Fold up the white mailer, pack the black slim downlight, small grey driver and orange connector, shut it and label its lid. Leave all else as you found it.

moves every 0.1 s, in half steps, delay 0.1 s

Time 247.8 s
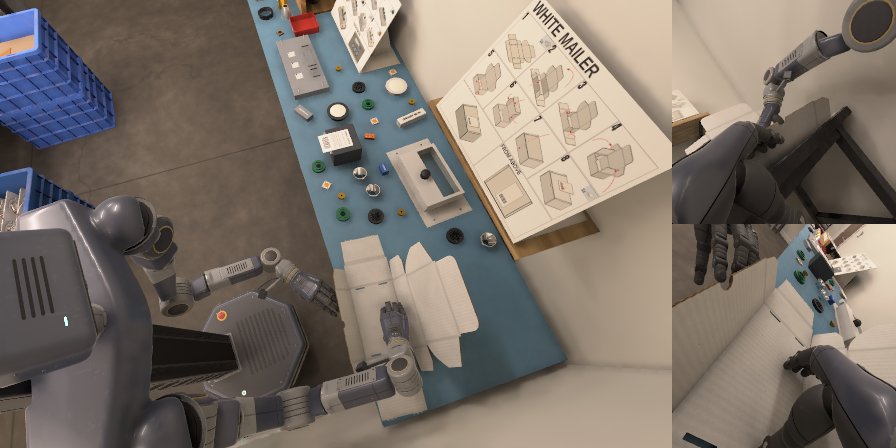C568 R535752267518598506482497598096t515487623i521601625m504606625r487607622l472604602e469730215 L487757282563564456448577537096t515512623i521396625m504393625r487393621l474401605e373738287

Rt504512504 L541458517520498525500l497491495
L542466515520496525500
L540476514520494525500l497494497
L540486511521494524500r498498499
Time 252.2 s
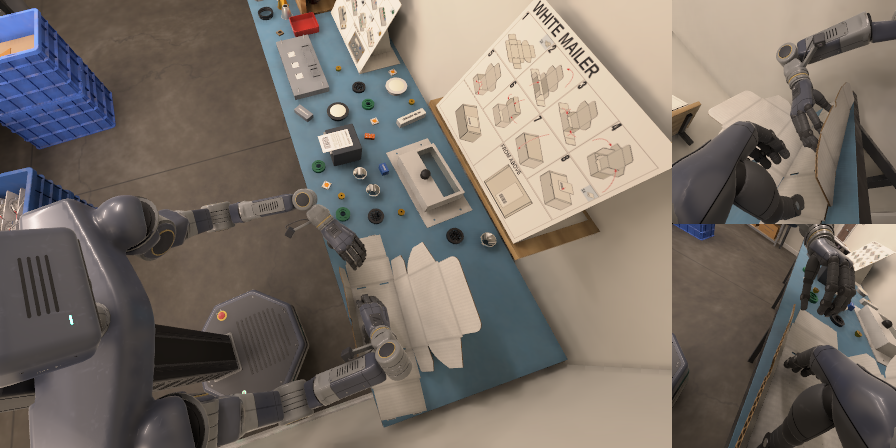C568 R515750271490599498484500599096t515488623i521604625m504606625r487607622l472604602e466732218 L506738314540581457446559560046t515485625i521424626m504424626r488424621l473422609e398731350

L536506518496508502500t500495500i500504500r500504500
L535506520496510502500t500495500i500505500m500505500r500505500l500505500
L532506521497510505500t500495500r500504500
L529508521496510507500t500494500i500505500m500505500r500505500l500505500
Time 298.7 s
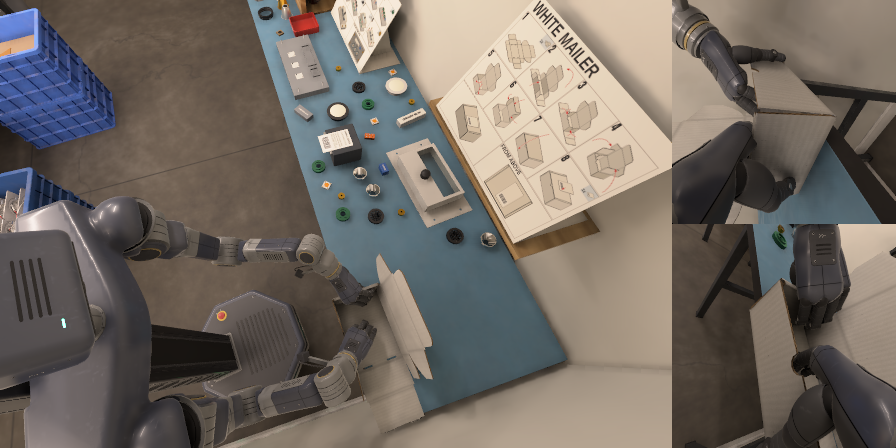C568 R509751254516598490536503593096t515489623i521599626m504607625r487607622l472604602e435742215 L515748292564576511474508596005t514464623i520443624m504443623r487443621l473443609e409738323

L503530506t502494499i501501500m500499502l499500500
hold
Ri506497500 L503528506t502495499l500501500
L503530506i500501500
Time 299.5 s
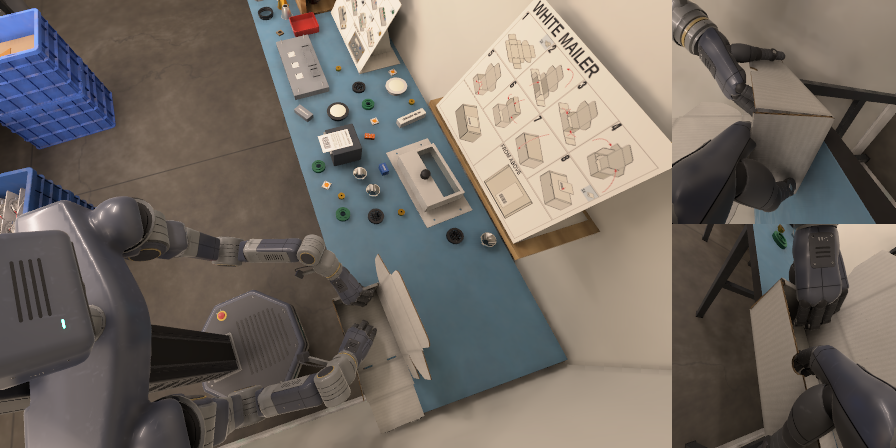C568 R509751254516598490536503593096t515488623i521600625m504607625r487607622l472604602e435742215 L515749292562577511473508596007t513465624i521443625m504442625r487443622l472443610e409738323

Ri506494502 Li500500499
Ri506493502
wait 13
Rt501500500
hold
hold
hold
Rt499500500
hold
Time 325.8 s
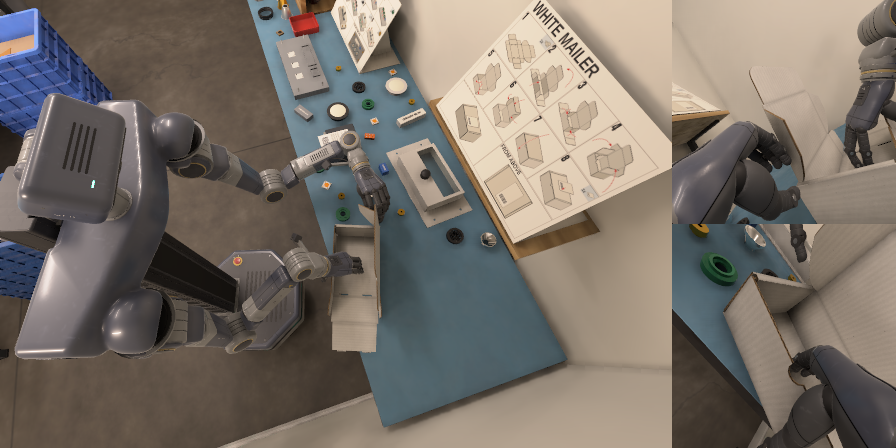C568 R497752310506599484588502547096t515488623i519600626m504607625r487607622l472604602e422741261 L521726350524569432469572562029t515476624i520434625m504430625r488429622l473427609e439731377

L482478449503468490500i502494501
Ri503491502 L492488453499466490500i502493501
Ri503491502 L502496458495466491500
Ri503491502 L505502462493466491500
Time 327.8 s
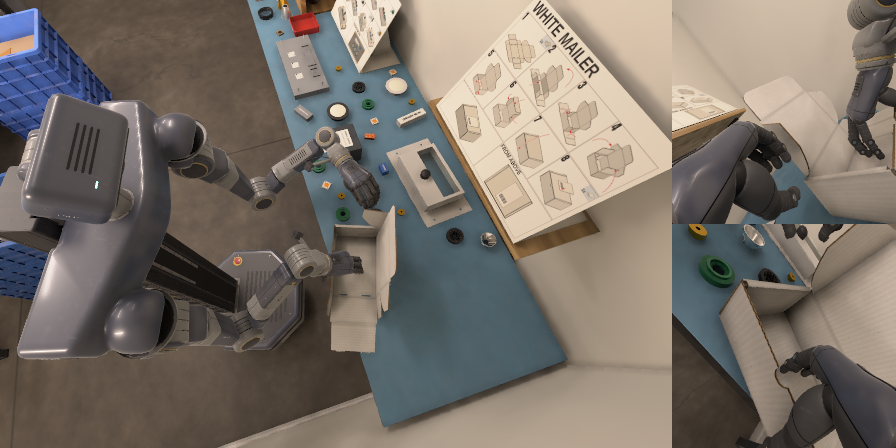C568 R497746309501598481588508546096t515488623i523592627m504606625r487607622l472604602e427739263 L515722356539574445462567564031t515476624i521430625m504430625r488429622l473427609e428738374

R497420496i498512497 L457500486534506504500
R508442483504496499500 L460500481534506502500
R516470470511490495500i499503499 L461500475534506502500
R519482462513488494500 L462498467534506504500
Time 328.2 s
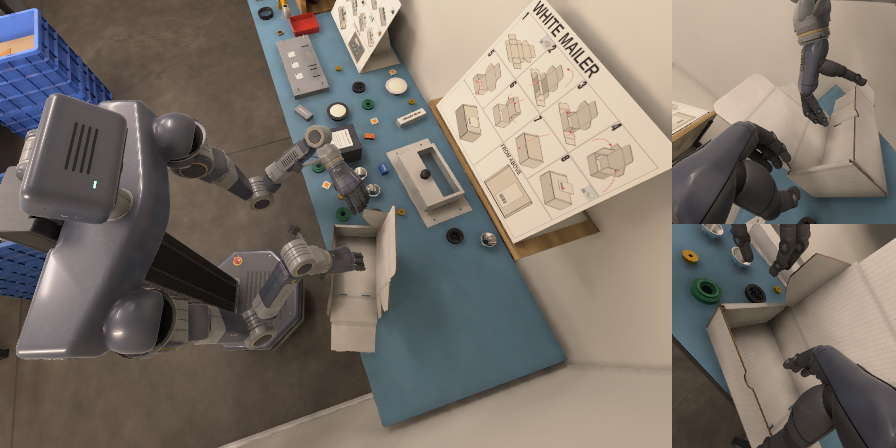C568 R498732307502599483587506548096t515488623i521602625m504606625r487607622l472604602e437735265 L506723354535587464464547580031t515476624i521430625m504430625r488429622l473427609e427738374

R517486460515488494500t500503501i500499500m500496500r500496500l500497502 L467496461534506504500
R517492462515488494500i500498501 L475496458532504502500
R517496464513490494500t500506501i500497500m500496500r500497500 L483498459532504502500
R515500464513490494500t500507502i500498501m500499501r500497500l500497501 L495500463534506504500e533486506
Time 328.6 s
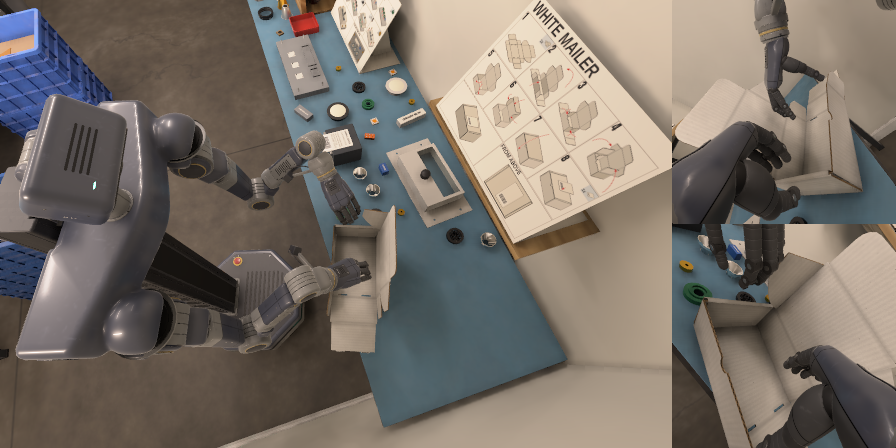C568 R502729299508600494583497556096t515491624i521602625m504603625r488603622l472602604e434736261 L500723346532594486466525591031t515476624i521430625m504430625r488429622l473427609e428737373

R513506463513488494500t500514502i500493501m500497500r500494500l500496502 L504500466534506504500
R511512465513488494500t500503500i500495500m500495500r500495500l500499501 L510502473532506504500
R508516467513488494500t500501499r500495500l500498501 L509504477530506502500
R506516467513490492500t500498499m500495500 L506502487520502501500
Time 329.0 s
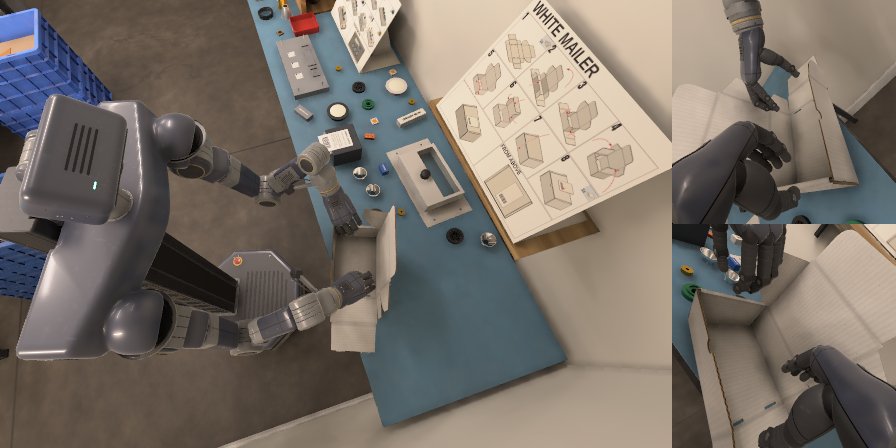C568 R505731291512599505577487562082t515500625i521595627m504598625r488597622l472599605e430738258 L501723340528596509469500595031t515476624i521430625m504430625r488429622l473427609e436734374

R506518467513490494500t500503500i500499499m500495500r500495500l500495502
R504518466513488494500i500496500m500495500
R504516466513488494500t500504500i500495500m500495500r500495500l499497501 L498500500
R506514467513488494500t500503500i500495500m500495500r500496500
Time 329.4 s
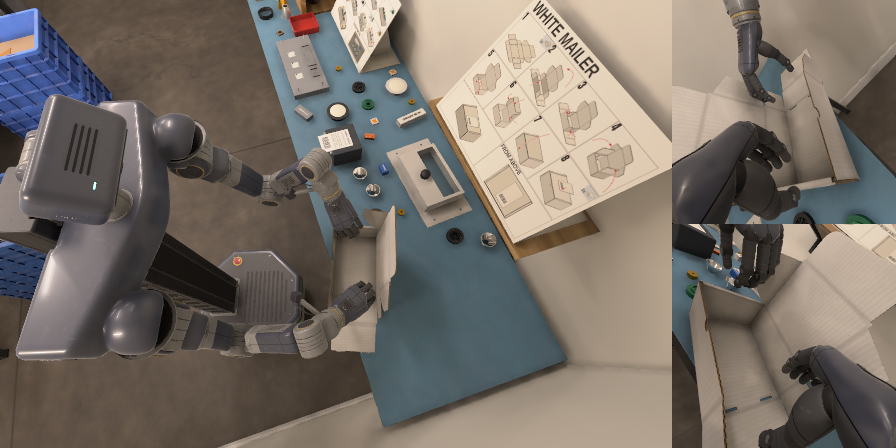C568 R507735284517597516570476567076t515502625i521593626m504593625r488592622l473590609e424740256 L502724340528595515470494595031t515476624i521430625m504430625r488429622l473427609e439732374

R508512467513488494500t500503500i500496500m500495500r500495500l499498500
R508510467513490494500t499503500i500495500m500495500r500496500
R510508467513490494500t500503500i500495500m500495500r500495500l500499499
R512504467513488494500t500503500i500495500m500496500l499501499
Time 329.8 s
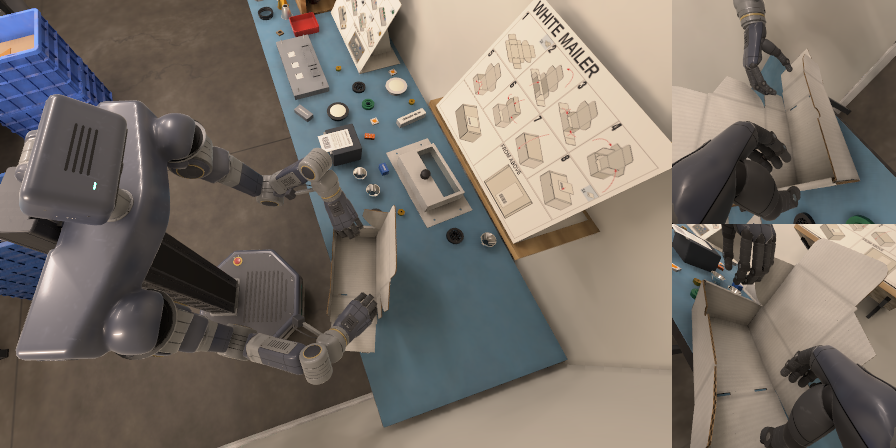C568 R510738278520594528563466570066t515506625i521587625m504586625r488586622l473584611e423740255 L502724339528595514470494595031t515476624i521430625m504430625r488429622l473427609e439732374

R512504467513488494500t500503500i500495500m500495500r500495500l499502499
R514504470513488494500t500504500i500495500m500496500l499503498
R516504468513490494500t500507500i500495500m500495500r500495500l499508498
R516506468513488494500t500504500i500496500m500496500r500496500
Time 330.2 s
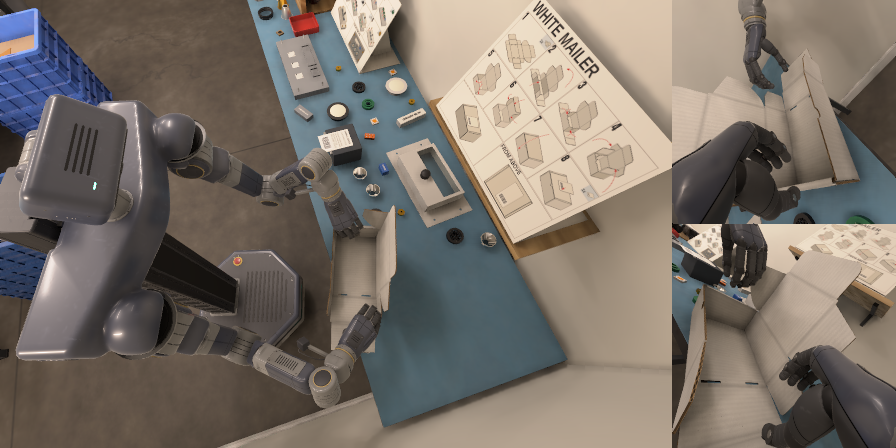C568 R513738271521590539555456571056t515510625i521580625m504580625r488581622l473583611e426739253 L502724339528595514470494595031t515476624i521430625m504430625r488429622l473427609e439732374

R519506466513488494500t500504500i500495500m500495500r500495500
R518510468513490494500t500504500m500496500r500496500
R518514470513490494500t500504500i500496500m500496500r500496500
R516516472511490495500t500504500
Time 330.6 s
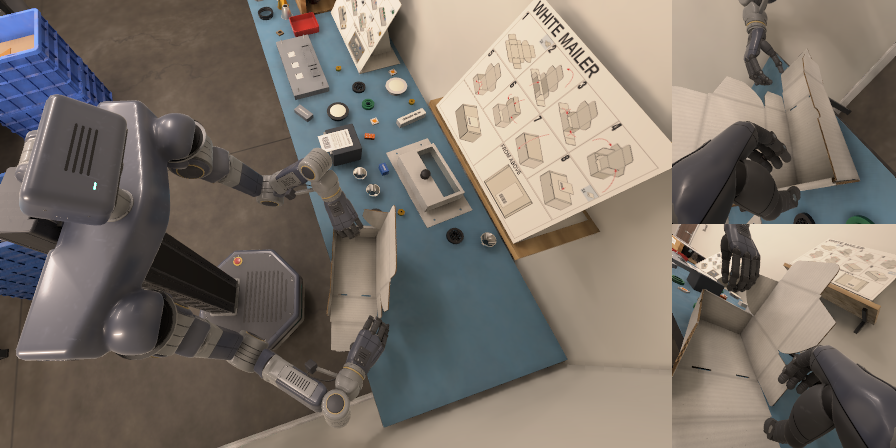C568 R517740264522584550546446570045t515515625i521575626m504575625r488575622l472590609e432737249 L502724339528595514470494595031t515476624i521430625m504430625r488429622l473427609e439732374

R514516474509492495500t500505500
R506510485506494497500t500505499i500497499m500498499
Rt501514497i500492498m500496499
Rt500501500i501500500m499500500l500486500
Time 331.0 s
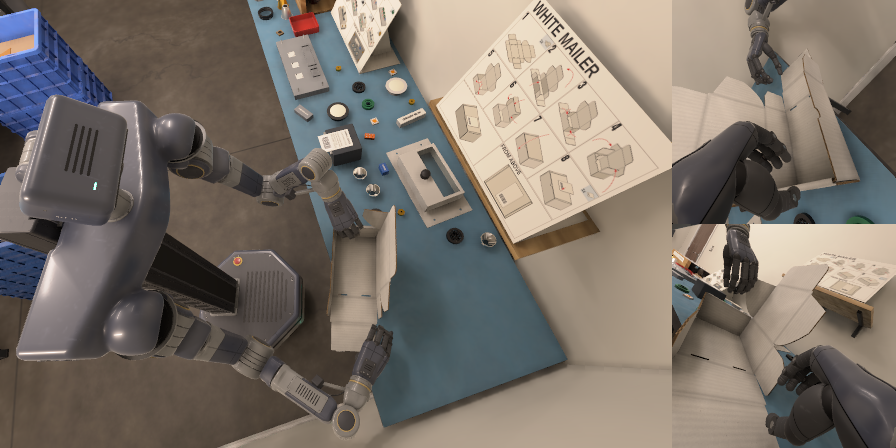C568 R520743260521580556541441569035t515522624i521571625m504572625r488573622l472590609e436734246 L502724339528595515470494595031t515476624i521430625m504430625r488429622l473427609e439732374

Rm500501501
Ri500504501
Rm500501500l500497500
L496498501
Rl500499500
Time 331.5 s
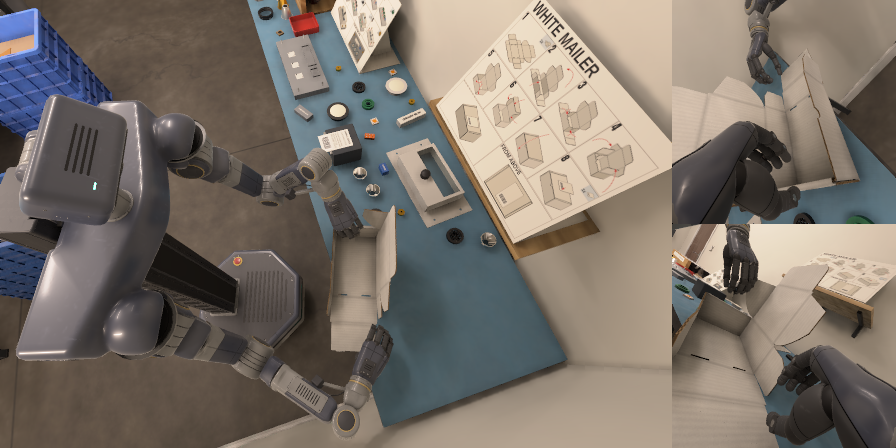C568 R520743260521580556541441570036t515522624i521572625m504572625r488573622l473576609e436734246 L502724339528595514470494595031t515476624i521430625m504430625r488429622l473427609e439732374

hold
L498498502
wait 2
L505532474
L513564449
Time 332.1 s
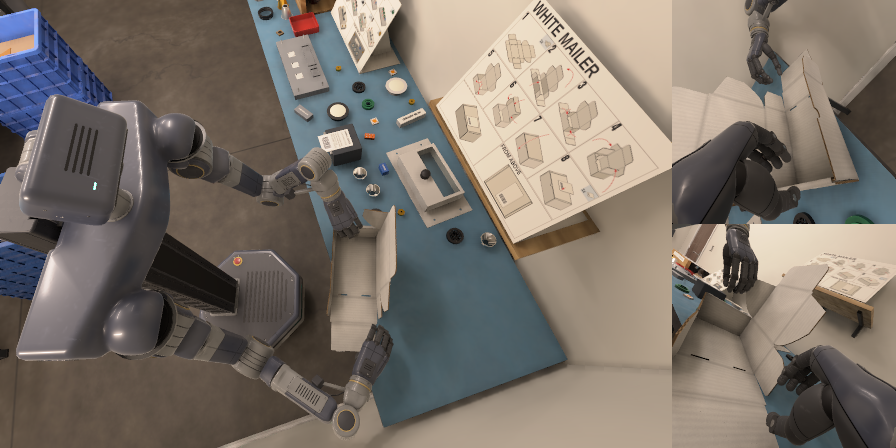C568 R520743260521580556541441570036t515522624i521572625m504573625r488573622l473575609e436734246 L502723339528595514470494595031t515476624i521430625m504430625r488429622l473427609e439732374

L515582449
R506500503 L515586462
R537512509 L514582474
R564524517 L511570481
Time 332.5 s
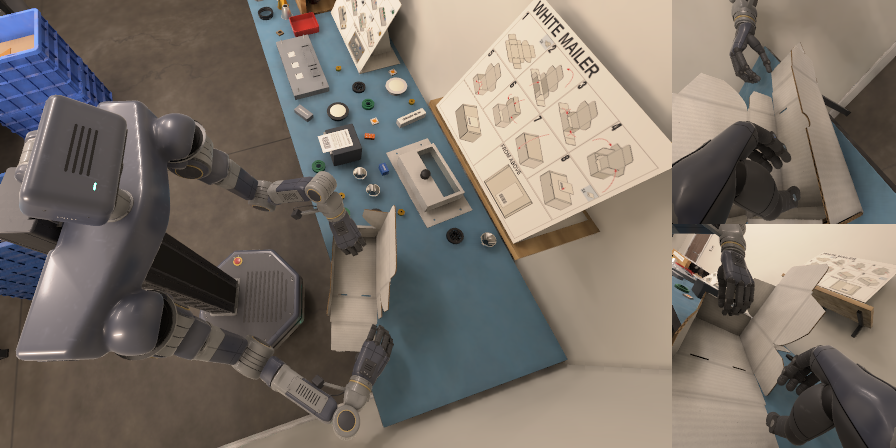C568 R521743260521580556541441569036t515522624i521572625m504573625r488573622l473575609e437734246 L505740330528595515470494595031t515476624i521430625m504430625r488429622l473427609e431736371

R551518529 L505548491
R521506539 L500530498
R504498543 L498520502
R497496542 L496520503
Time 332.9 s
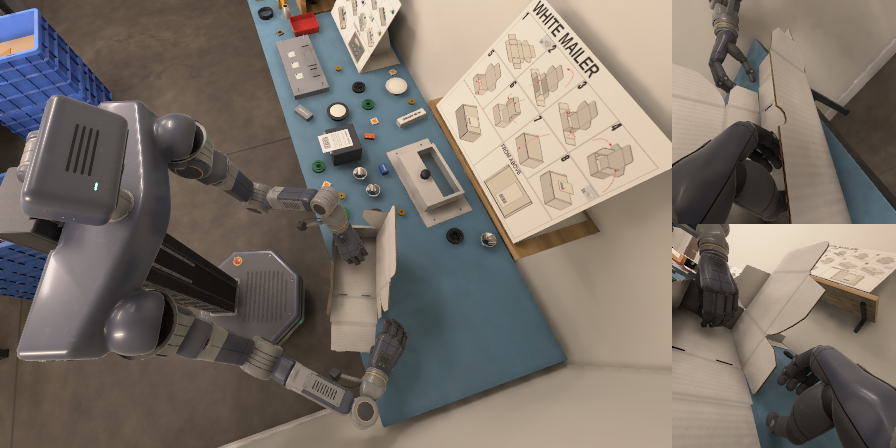C568 R531747265520580556541441570036t515522624i521572625m504573625r488573622l473575609e443730246 L507751327528595514470494595031t515476624i521430625m504430625r488429622l473427609e426738370

R476498527 L497520504
R454500514500502500500
R444496513500504500500 L497518506i501498502
R443496521500506500500 Li502497502
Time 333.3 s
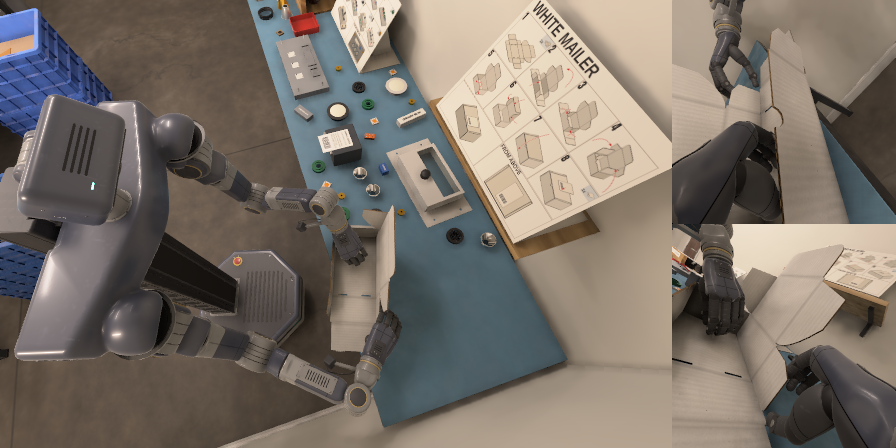C568 R524746272522580556542441569036t515522624i521572625m504573625r488573622l473575609e434736251 L507752326530595513470496595030t515476624i520433624m504430625r488429622l473427609e426738370

R449494534496510503500 Li502496502
R456494543493514505500i501501500 Li502495502
R461494549496516503500
R465496552497518504500 Li502494502
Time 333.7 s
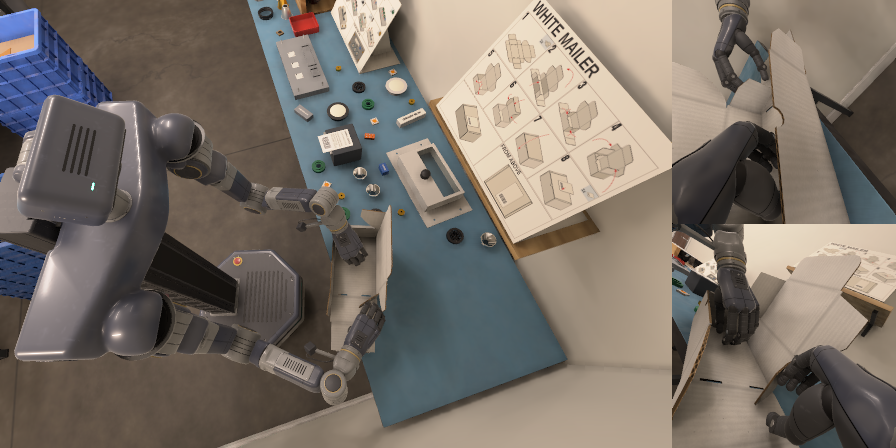C568 R515746278524582551548444567036t515522624i521572625m504573625r488573622l473575609e424740255 L507751326530595513470497595030t515476624i520433624m504430625r488429622l473427609e426739370

R471498555498518502500 Li502494502
R474498557498518502500
R482500558496518503500 Li502494502
R492500558496518503500 Li502493502
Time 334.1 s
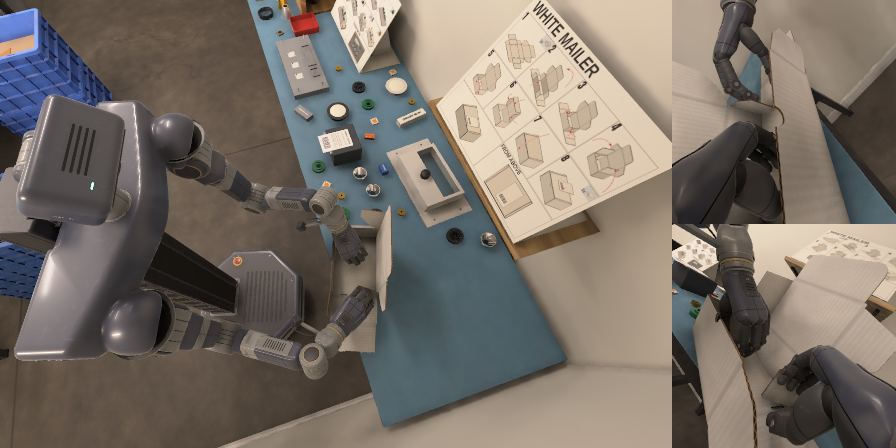C568 R508745289529584546558446561036t515522624i521573625m504572625r488573622l473575609e410742260 L507751326530595513470497595030t515476624i521432625m504430625r488429622l473427609e426739370

R513500554497518504500
R527498542498516502500
R512488504498502498500 Li502493502
R487474464499484492500
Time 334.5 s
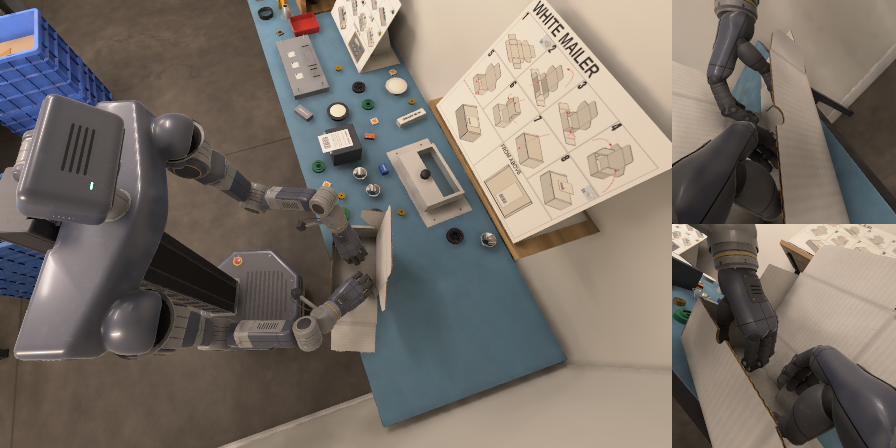C568 R510745300533586540567449554036t515522624i521573625m504572625r488572622l473575609e407743260 L507751326530595513470497595030t515476624i521431625m504430625r488429622l473427609e426738370

R475466444499476490500 Li502492502
R473466442499474490500
R475468442499472490500
R471468444499472492500 Li502491502
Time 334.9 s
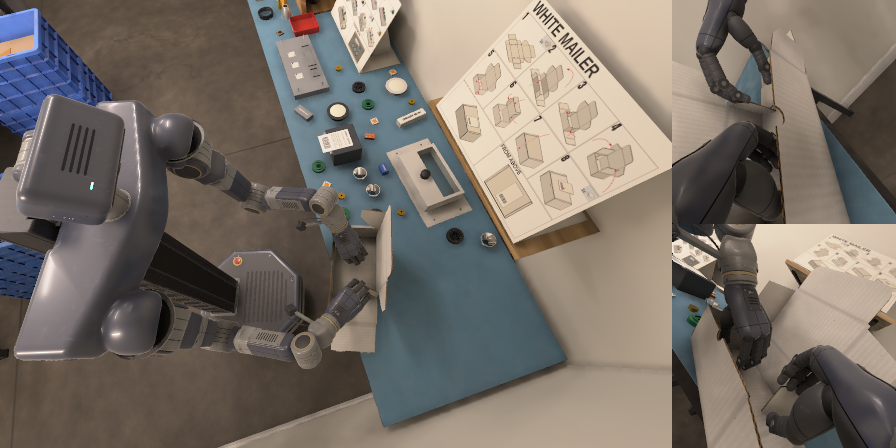C568 R506739290532584544555446563036t515522624i521573625m504573625r488573622l473575609e409742260 L507751327530595513470497595030t515476624i521431625m504430625r488429622l473427609e426738370

R452466449503474492500
R431470457509476495500
R420484467511476495500
R414498477511476495500 Li503490501
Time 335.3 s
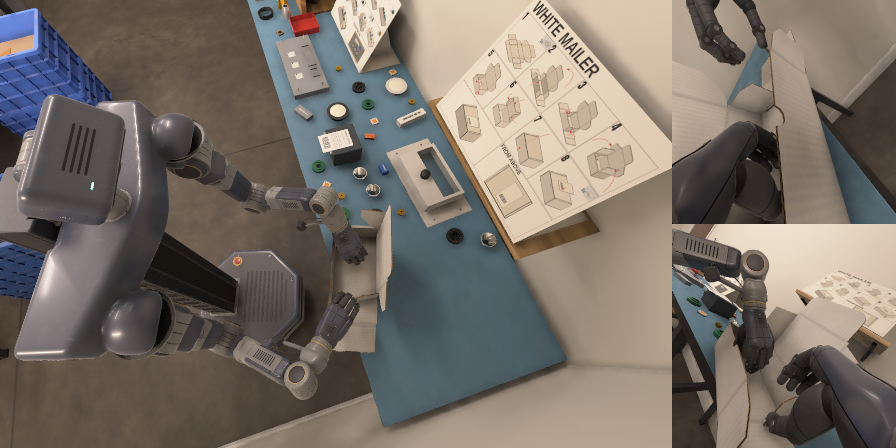C568 R496732280528581552539441571036t515522624i521573625m504573625r488573622l473575609e413742259 L507751327530595512470497595030t515476624i521432626m504430625r488429622l473427609e426738370

R412508482511474495500
R415514485511474495500
R447512491508482497500 Li502490502
R480504497
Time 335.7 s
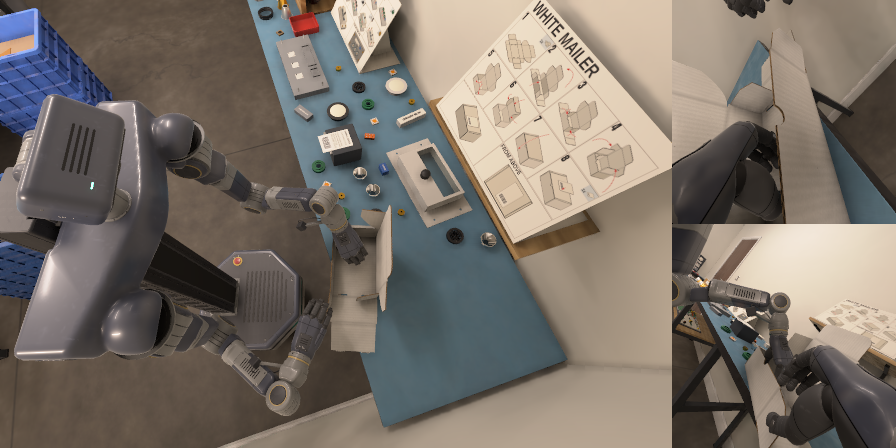C568 R475733276521575563523433571036t515522624i521573625m504573625r488573622l473575609e405743262 L507751327530595513470497595031t515476624i521431625m504430625r488429622l473427609e426738370

L496520501503502504500
R500500500
hold
R500504500498498502500
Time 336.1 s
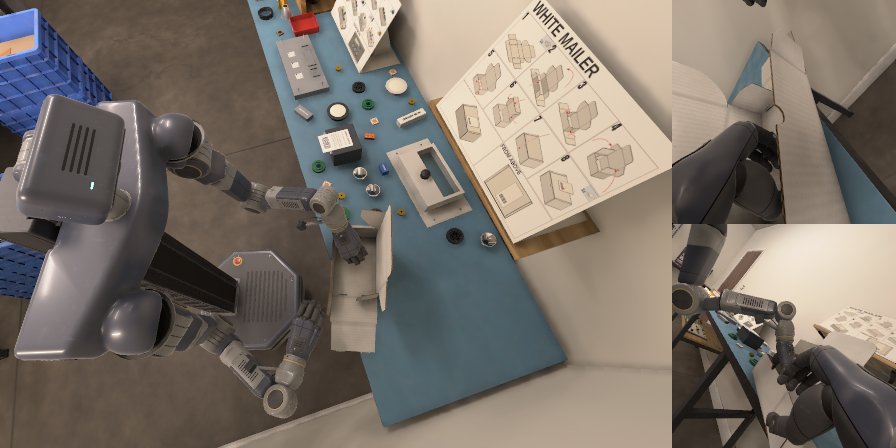C568 R474733276520574564521433571036t515522624i521573625m504573625r488573622l473575609e405743261 L507751327530595512470497595030t515476624i521431625m504430625r488429622l473427609e426738370

R498526500492490503500
R498550500485482504500 Li502490502
R500560500483480504500
R504556499484482502500e513500481 Li502489502
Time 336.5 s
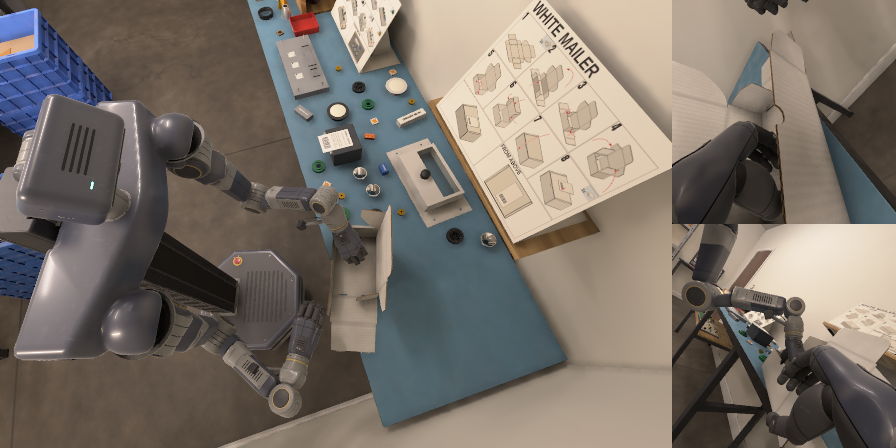C568 R474741275512579560516439577036t515522624i521573625m504573625r488573622l473575609e408743260 L507751327530595512470497595031t515476624i521431625m504430625r488429622l473427609e426738370

R523532491488488500500e524498471
R545508482e539494467
R554498485
R555498493
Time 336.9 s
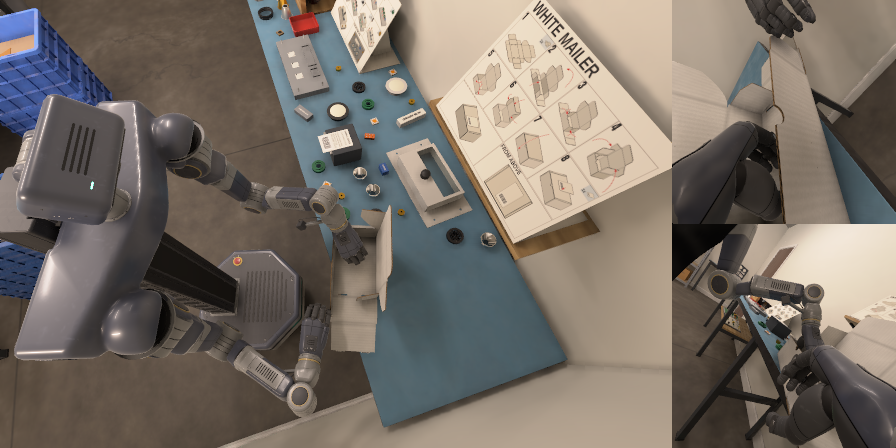C568 R479747273507583555510444582036t515522624i521573625m504573625r488573622l473575609e413742255 L507751327530595512470497595031t515476624i521430625m504430625r488429622l473427609e426738370

R558496506500500500500
R556496517
R551498527500498500500l498501500 Li501489502
R546498534500496500500l499500500
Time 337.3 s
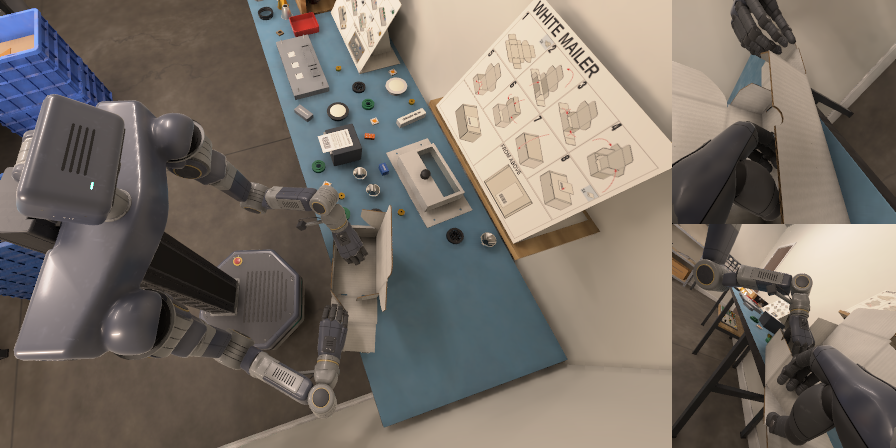C568 R492746275507583556510444582036t515522624i521573625m504573625r488573622l473575609e424739250 L507751327530595512470497595030t515476624i521431625m504430625r488429622l473427609e426738370

R539498543500496500500r499500500 Li502488502
R532498551500496500500
R525500554500494500500
R517500555500492500500
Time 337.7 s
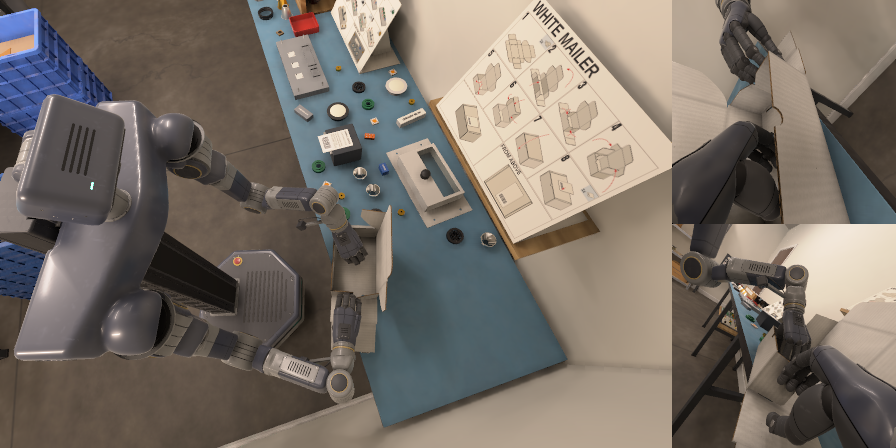C568 R500746283505583556508444582036t515522624i521573625m504572625r487573622l472575609e429738250 L507751327530595512470497595030t515476624i521431626m504430625r488429622l473427609e426738370

R495500552500490498500
R476498543500490498500i499501500
R480484517l501501500
R493468491 Li502487501
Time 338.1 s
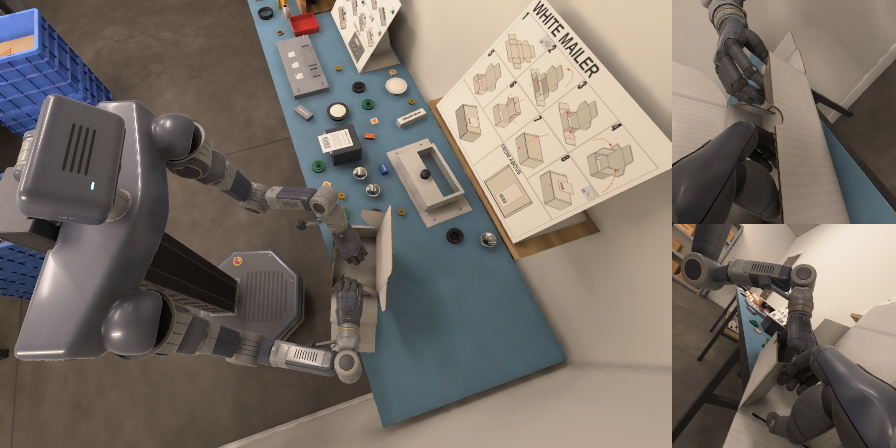C568 R499745294501583556501444583036t515522624i521572625m504573625r487573622l472575609e430738252 L507751327530595512470497595030t515476624i521431626m504430625r488429622l473427609e426738370

R503460476i500502501
R503462474t500495500i501506501m500504500r500504500l500504500
R494470467504510501500t500487500i501516500m500513500r500513500l499512500
R481476457510522499500t500480500i501525499m500520500r501517501l499519498
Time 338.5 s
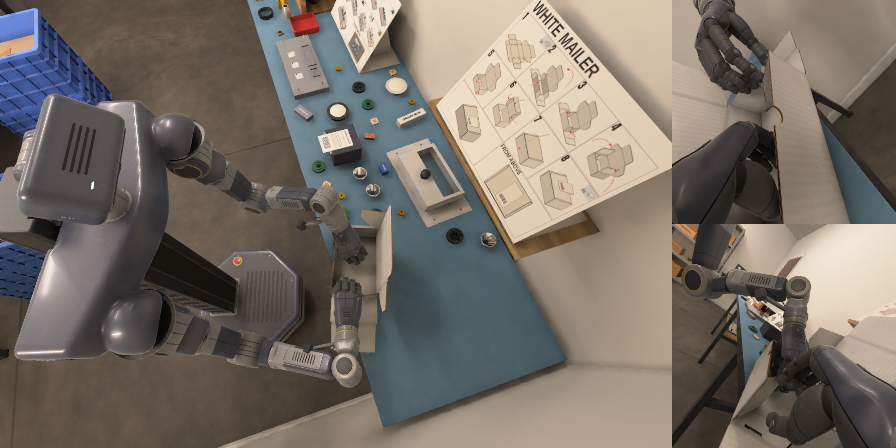C568 R499737289501583556502444583042t515519625i521576626m504575625r487576622l473578609e431737250 L507751327530595512470497595031t515476624i521430625m504430625r488429622l473427609e426738370

R478480455512526498500t500481500i500518499m500518500r501518500l500516497
R478482455512526498500i500508500
R480482455512524500500 Li503488502
R479484457514524500500t500504500i500494500m500495500r500497500l500497501
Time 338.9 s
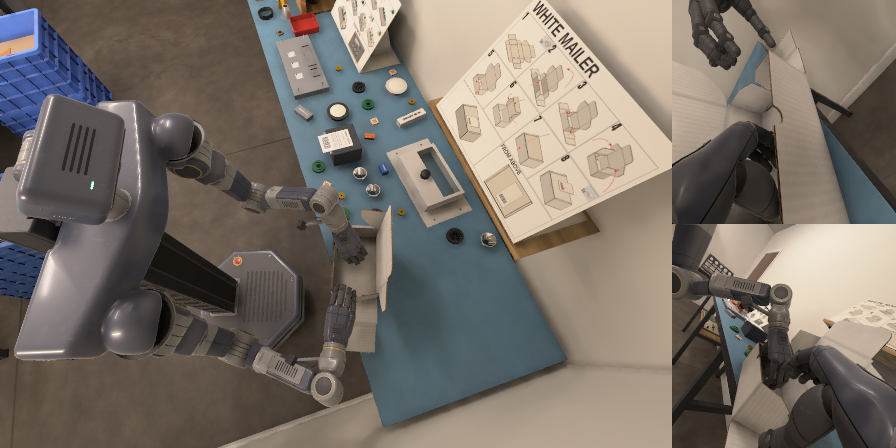C568 R495733281513578561515437576082t515499625i521597625m504595625r488595622l472596607e423740252 L507751327530595512470497595031t515476624i521430625m504430625r488429622l473427609e426738370

R484498470517522508500t500511500i500489500m500491500r500490500l500491503
R490514485522518517500t500503500i500499500m500499500r500495500l500496502
R493522491525514522500t500517500i500493501m500495500r500497500l500498501
R491524493525514522500t500498500i500501500m500502500r500503500l500502499
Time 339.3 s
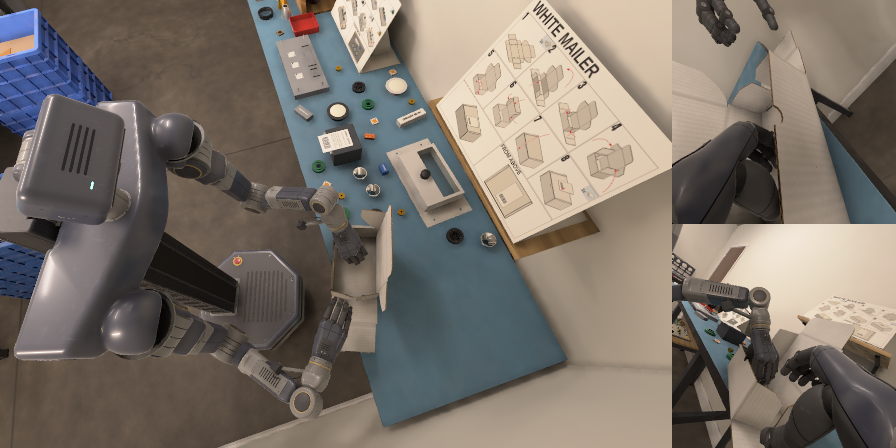C568 R492732274519570569530429564070t515505625i521590626m504589625r488588622l473590609e416742255 L507751327530595512470497595031t515476624i521430625m504430625r488429622l473427609e426738370

R491522493525516522500m500501500l500502499
R491522493525516522500t500490499i500505499m500504500r500504500l500504499 Li502488502
R491522493525516522500t500494499i500504499m500504500r500503500 Li502488503
R491520493523514521500i500503500l499504498
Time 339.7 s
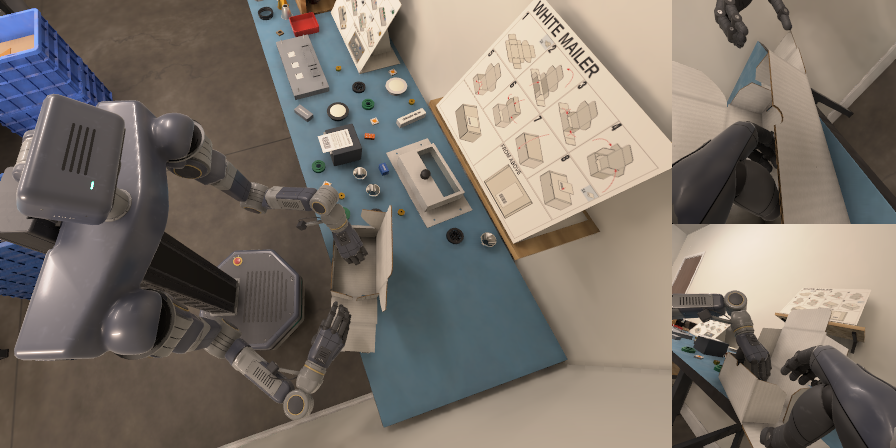C568 R490736273517558579549425545072t515504625i521591626m504591625r488592622l473591609e409742259 L507751327530595512470497595031t515476624i521430625m504430625r488429622l473427609e426738370

R495512495514508514500t500498500
Rl500501500
hold
Re495500493 Li502487501
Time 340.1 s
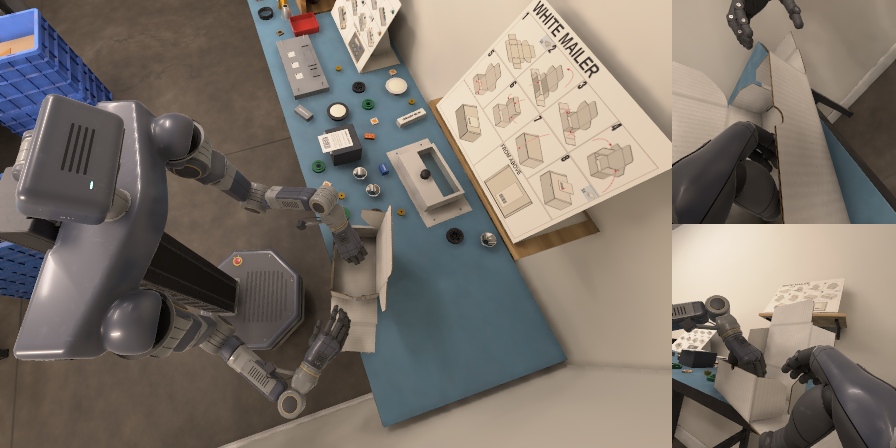C568 R488739272517551585559426532079t515500624i521594626m504594625r488593622l472595607e405743261 L507751327530595512470497595031t515476624i521431626m504430625r488429622l473427609e426738370

R500500500500502500500t500498500i500502500m500502500r500503500l500502499
R495506495509508507500l500502499
R488514496520512517500 Li502487501
R485518494525514522500
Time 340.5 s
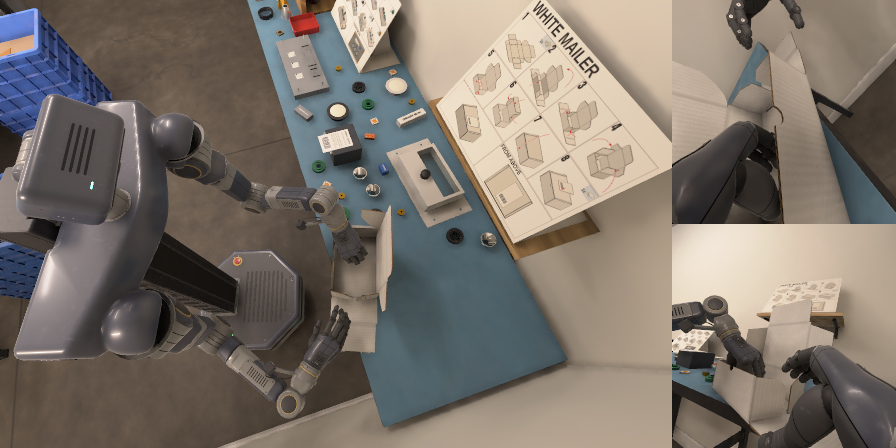C568 R488740272518547586563427527083t515498624i521596626m504595625r488596622l473595607e402743263 L507751327530595512470497595031t515476624i521431626m504430625r488429622l473427609e426738370

R481518493525514521500
R478516495525516522500
R476514495525516522500
R473516494525516522500e474492545
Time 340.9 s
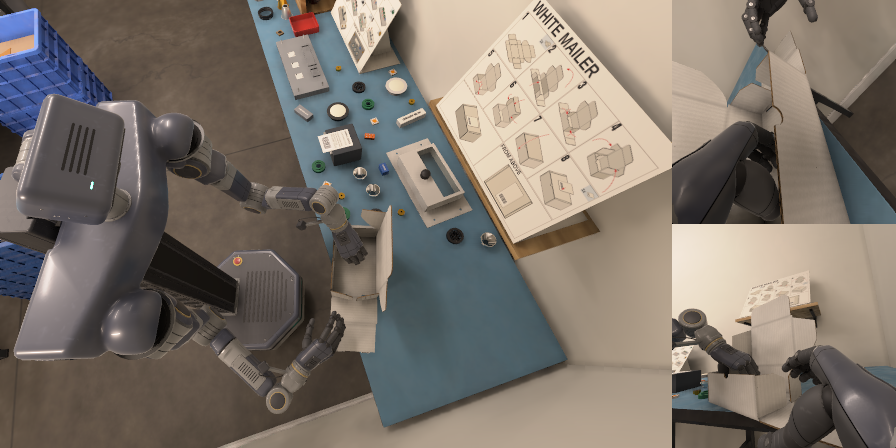C568 R484742271521535591575434508083t515498624i521596626m504596625r488596622l473595607e396742268 L507751327530595512470497595031t515476624i521430625m504430625r488429622l473427609e426738370

R471514494525516522500
R470514496525514522500
R470516496525514521500
R473520494525516522500
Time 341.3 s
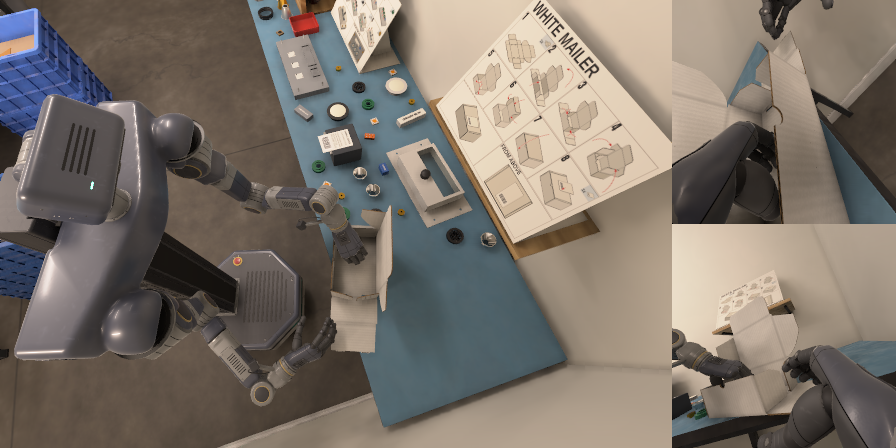C568 R477745270529519594585450484083t515498624i521596626m504596625r488596622l473595607e389739280 L507751327530595512470497595031t515476624i521430625m504430625r488429622l473427609e426739370

R474524495525516522500
R480528495525514522500
R487532494525514522500
R493534493525516522500
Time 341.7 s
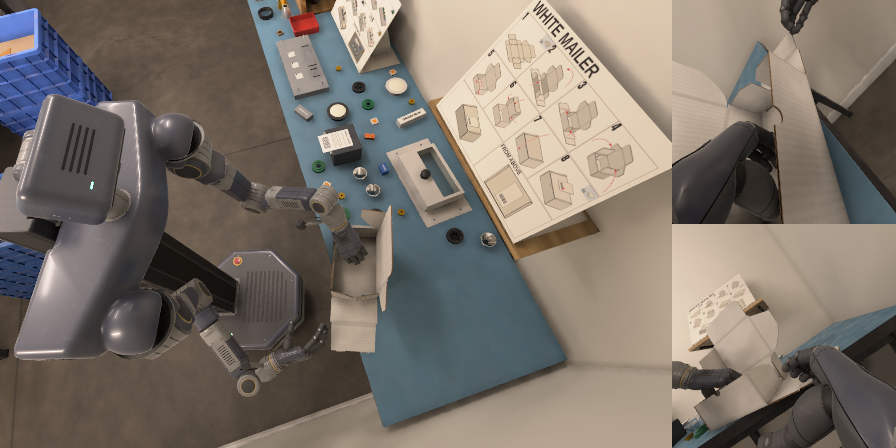C568 R473749269537507593589467468083t515498624i521596626m504596625r488596622l473595607e386736286 L507751327530595512470497595031t515476624i521430625m504430625r488429622l473427609e426739370

R499536494525516522500 Li503488501
R505534493525516522500
R511532493525516522500
R521526493523514521500
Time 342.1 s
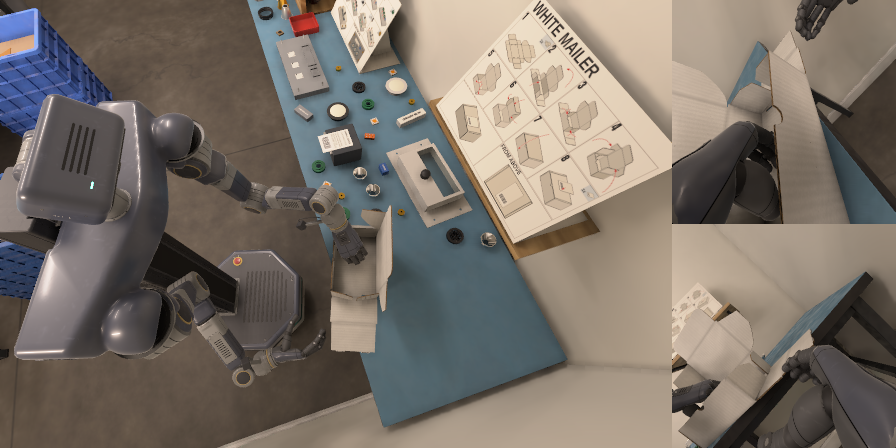C568 R473756267547496588587490452083t515498624i521596626m504596625r488596622l473595607e384734291 L507751327530595512470497595031t515476624i521429625m504430625r488429622l473427609e426739370

R527520493523514521500
R519510494516510514500
Li502489502
hold
